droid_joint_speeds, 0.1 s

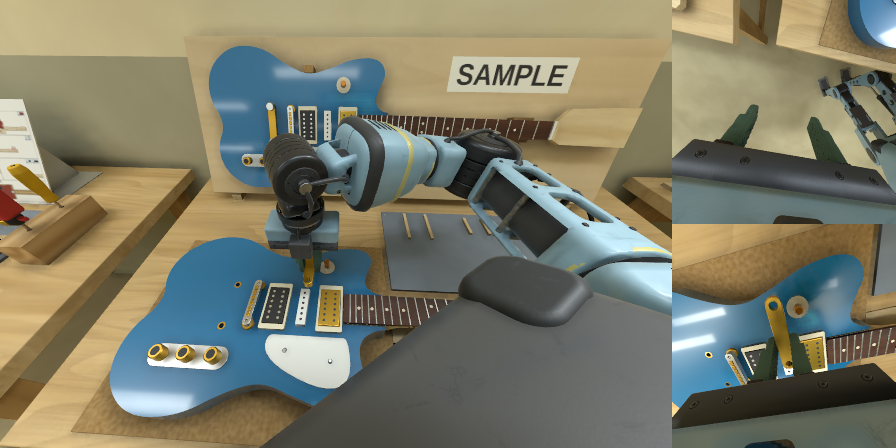R joints 112 36 -79 118 -90 99 -64, 425 -133 943, -1 -1 -100, -57 -82 1, 18. L joints 130 85 -81 126 104 -107 8, 355 400 1032, 0 1 -100, -59 -81 0, 70. Torso joints 397. Base. Head -32 45. Camera 187 -43 1303, 60 -37 -71, -53 -85 0

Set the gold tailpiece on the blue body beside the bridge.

[0.04, -0.84, -0.06, -0.64, -0.09, 0.01, 0.19, 0.92, 0.00, 0.00, 0.00, 0.00, 0.00, 0.00, 0.00, 0.37, 0.001, 0.000, 0.000, 0.00, 0.00, 0.00]
